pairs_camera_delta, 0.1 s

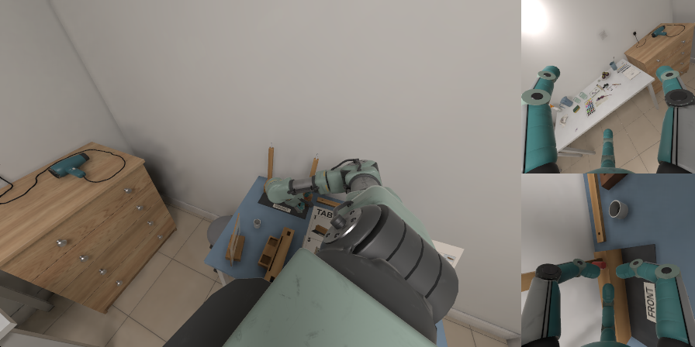R 196 116 889, 58 23 78, -71 62 34, 26, tips 0 -21 132, 18 11 132, -18 11 132. L -538 359 -207, -76 -17 62, 61 -51 61, 142, tips 0 82 147, 71 -41 147, -71 -41 147. Base. Head -48 43. Camera 789, 0 -73 -68

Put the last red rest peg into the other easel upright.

R: position x=+5 y=-2 z=-7 rotation rx=-3.7 ry=+0.3 rz=-2.2 grip=+2 thumb thumb_x=+0 thumb_y=-1 thumb_z=+0 index index_x=+1 index_y=+1 index_z=+0 middle middle_x=-1 middle_y=+0 middle_z=+0 | L: rotation rx=+0.0 ry=+0.1 rz=-0.1 | base forward=+0 left=+0 turn_left=+0.0 | head pan=+0.1 tilt=+0.0
